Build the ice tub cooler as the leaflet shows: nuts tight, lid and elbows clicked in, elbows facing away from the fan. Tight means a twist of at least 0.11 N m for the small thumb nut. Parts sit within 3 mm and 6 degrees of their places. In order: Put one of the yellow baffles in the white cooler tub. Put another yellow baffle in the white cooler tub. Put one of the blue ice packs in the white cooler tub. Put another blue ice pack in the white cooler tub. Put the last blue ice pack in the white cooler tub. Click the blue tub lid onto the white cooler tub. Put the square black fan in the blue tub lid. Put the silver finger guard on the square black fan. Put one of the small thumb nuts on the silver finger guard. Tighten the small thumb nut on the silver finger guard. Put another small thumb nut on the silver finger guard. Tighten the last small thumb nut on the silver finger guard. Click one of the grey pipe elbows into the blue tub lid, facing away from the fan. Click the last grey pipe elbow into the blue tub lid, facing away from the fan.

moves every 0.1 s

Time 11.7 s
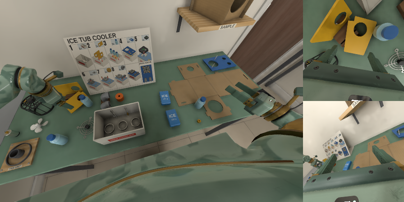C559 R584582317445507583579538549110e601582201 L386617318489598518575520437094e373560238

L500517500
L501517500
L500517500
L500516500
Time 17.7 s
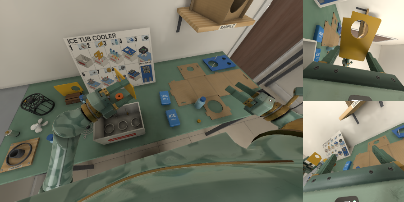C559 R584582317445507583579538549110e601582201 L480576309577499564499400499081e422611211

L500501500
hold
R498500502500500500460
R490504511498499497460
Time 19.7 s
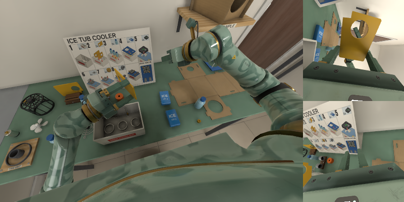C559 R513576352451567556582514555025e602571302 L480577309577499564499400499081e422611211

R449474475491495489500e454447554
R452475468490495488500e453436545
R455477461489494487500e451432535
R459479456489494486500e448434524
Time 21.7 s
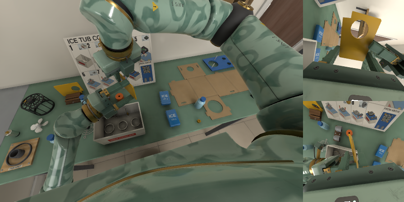C559 R474569314482595524574498567025e551532326 L480577309577499564499400499081e422611211

R500511500
R500508500
R500505500
hold
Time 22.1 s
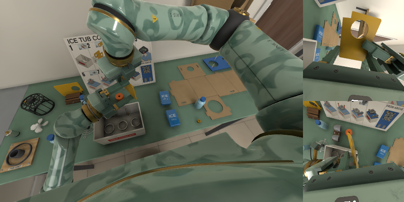C559 R474573314482595524574498567025e551534326 L480577309577499564499400499081e422611211

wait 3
R500499499
R501498499
hold
hold
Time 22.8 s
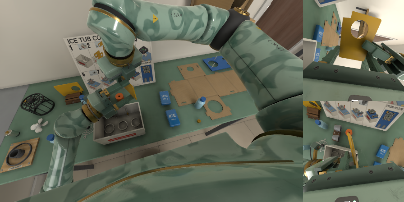C559 R474573314482595524574498567025e551534326 L480577309577499564499400499081e422611211

hold
R499500500500499501475
R499499500501499501500
hold
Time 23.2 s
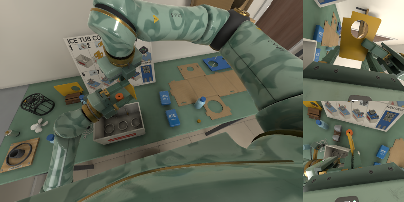C559 R474573314481595524574498567004e551535326 L480577309577498564499400499081e422611211

hold
hold
L500500499500500500519
hold
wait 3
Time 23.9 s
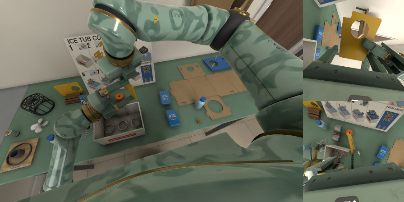C559 R474573314481595524574498567004e551534326 L480577309577498564499400499100e422611211

hold
hold
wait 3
L494499495
L483500486
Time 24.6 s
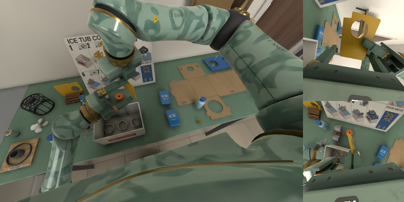C559 R474573314481595524574498567004e551534326 L478577307577498564499400499100e421611210

L467501479
L453502479
L443502483500501500500e472484472
L439504489e476485479
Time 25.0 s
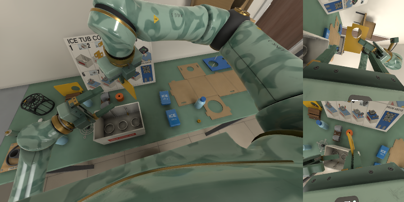C559 R474573314481595524574498568004e551534326 L458578299577499563499400499100e410605198

L438505497497498502500e476485486
L437506506492494504500
L443508515485489507500
L452510524479485511500
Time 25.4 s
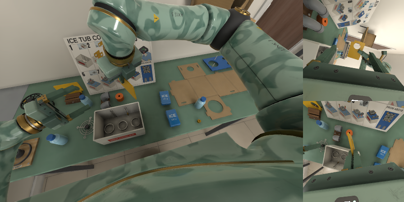C559 R474572314481595524574498567004e551534326 L433581302569515570506401515100e399597194

R500503494500504500500 L461511529476482513500e461471521
R498509484499510501500e489498499 L467510531475480513500e464471530
R497514475499515501500e483496498 L469510530474480513500e467470539
R497515472499517501500e479493497 L468510529474480514500e472469546
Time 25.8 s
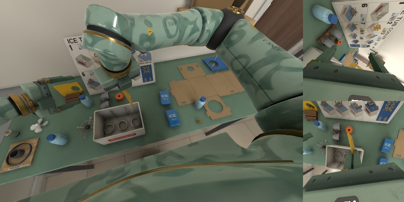C559 R473577307484595527584498555004e547534325 L419586315544553573514416553100e383585206

R497516470499518501500e475494495 L466510528474479514500
R497517469499519501500e473495494 L466510525475479514500
R498518472499517501500e474498493 L465510524475480513500
R498518477499514501500e480500494 L465510523474480513500e496467556
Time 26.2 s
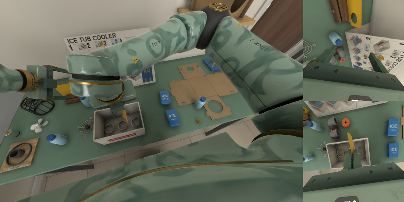C559 R472584295491595530595499531004e536531323 L405590326512583555507444583100e376573229

R499514485499509501500e487501496 L466511521474481513500e499460555
R500506493499504501500e495500498 L465511520474481513500e504454553
L465511520475481513500e512454553
L464511519475481513500e522456555
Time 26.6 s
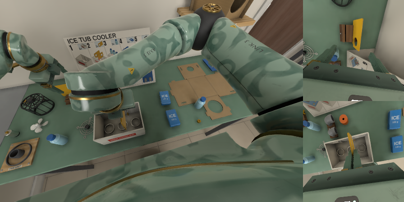C559 R472587292492595530597500526004e533532321 L390596334484597519488479597100e378555251

L468510516477484512500e529464552
L474507513482487510500e532474544
L485504508489492506500e525485528
L494501503495497503500
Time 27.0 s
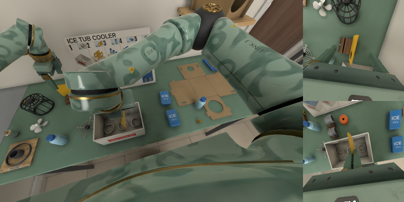C559 R472587292492595530597500526004e533532321 L380598338472596492473500596100e389543269

hold
hold
hold
hold
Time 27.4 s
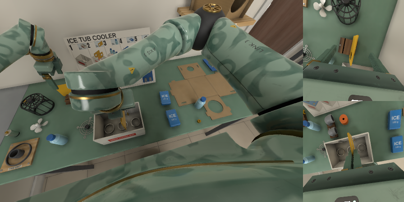C559 R472587292492595530597500526004e533532321 L380598339471595492473500596100e390543270

L501499500
L502499500
hold
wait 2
R501500499500500499500
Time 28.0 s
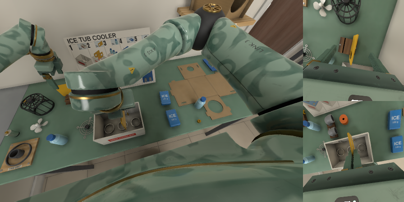C559 R472587292492595530597500526004e533532321 L380598339471596492473500596100e391543270

R502501498
R502502498499499499500
R501503499
R501504500
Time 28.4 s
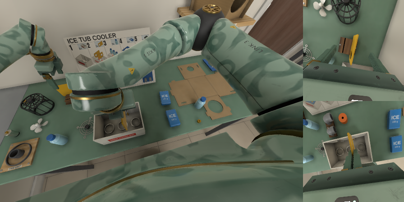C559 R472588292493595529596499527004e533532321 L380598339472596492473500596100e391543270

R501505499
R500505499
R500505499
R500505500
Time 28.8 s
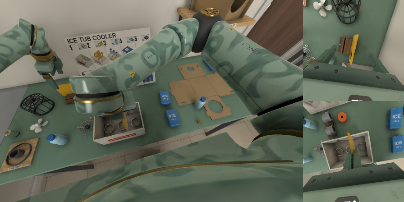C559 R472590292493595529596499527004e533534322 L380598339472596492473500596100e391543270

R500505500
R501505500
R501505499
R500505499e498497499
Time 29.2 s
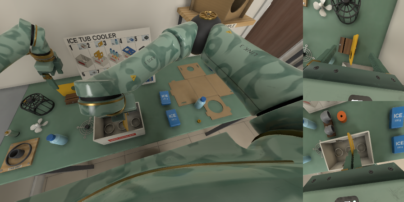C559 R472593292493595529596499527004e533535322 L380598339472596492473500596100e391543270

R500505499e498494499
R500505499e500497500
R501505499
R501505499
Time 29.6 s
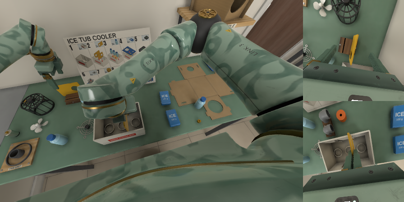C559 R472595292493595529596499527004e533534321 L380598339471596492473500596100e391543270

R500505499
R500504500
hold
hold
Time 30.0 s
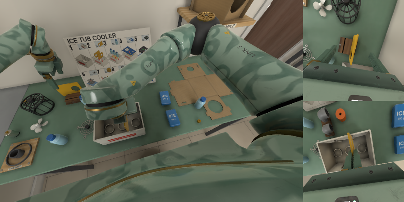C559 R472597292493595529596499527004e533535321 L380598339472596492473500596100e391543270

hold
R501513499
R501527499e497512499
R500533499e495510498
